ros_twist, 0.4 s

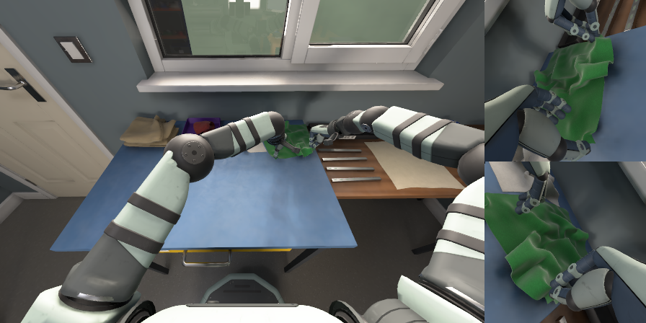R 633 -296 862, 2 1 -100, 91 42 2, 0, tips 12 32 104, 19 39 104, 4 38 105, -11 38 102. L 608 -151 851, 2 -1 -100, -89 45 -2, 44, tips 12 -11 105, 18 -67 105, 3 -68 105, -10 -68 102. Base. Head 0 49. Camera 133 -2 1328, 66 0 -75, 0 -100 0

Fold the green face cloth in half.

right_twist: {linear: {x: 0.000, y: 0.000, z: 0.000}, angular: {x: 0.00, y: 0.00, z: 0.00}}
right_gripper: {position: 0.000}
right_thumb: {thumb_x: 0.000, thumb_y: 0.000, thumb_z: 0.000}
right_index: {index_x: 0.000, index_y: 0.000, index_z: 0.000}
right_middle: {middle_x: 0.000, middle_y: 0.000, middle_z: 0.000}
right_ring: {ring_x: 0.000, ring_y: 0.000, ring_z: 0.000}
left_twist: {linear: {x: 0.024, y: -0.012, z: -0.033}, angular: {x: 0.02, y: 0.00, z: 0.02}}
left_gripper: {position: 0.045}
left_thumb: {thumb_x: 0.000, thumb_y: 0.000, thumb_z: 0.000}
left_index: {index_x: 0.000, index_y: 0.000, index_z: 0.000}
left_middle: {middle_x: 0.000, middle_y: 0.000, middle_z: 0.000}
left_ring: {ring_x: 0.000, ring_y: 0.000, ring_z: 0.000}
cmd_vel: {linear: {x: 0.000, y: 0.000}, angular: {z: 0.000}}
head: {pan: 0.00, tilt: 0.00}
